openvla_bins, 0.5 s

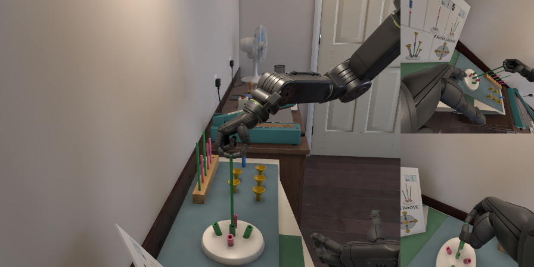R 68 60 754, -8 99 -15, -99 -5 15, 0, tips 15 29 90, 16 45 92, 5 38 54, -9 35 48, -18 35 44. L 235 152 531, 8 -21 97, 87 -46 -18, 81, tips 13 10 103, 18 -89 104, 3 -90 105, -11 -90 102, -24 -88 86. Base. Camera 533, -5 -93 -36

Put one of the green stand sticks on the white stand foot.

129 142 136 126 128 128 0 128 128 128 128 128 128 128 128 128 128 128 128 128 128 128 128 128 128 128 128 128 255 128 128 128 128 128 128 128 128 128 128 128 128 128 128 128 128 128 128
